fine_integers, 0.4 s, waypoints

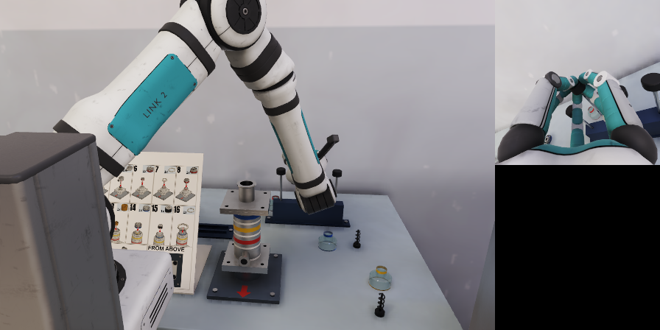R 642 -322 205, 100 9 1, 1 0 -100, 12, tips 0 -13 146, 17 -6 148, 9 12 146, -9 12 146, -17 -6 147. Base. Camera -326 -287 520, 94 11 -34, 11 -99 -1
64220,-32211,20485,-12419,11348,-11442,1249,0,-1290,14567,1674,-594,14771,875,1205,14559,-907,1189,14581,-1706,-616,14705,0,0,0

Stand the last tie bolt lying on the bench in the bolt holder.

64249,-32222,17907,-12412,11360,-11436,52,0,682,13220,-1721,219,12271,-417,-883,12962,303,-991,12894,1489,-82,12505,39,-1,4
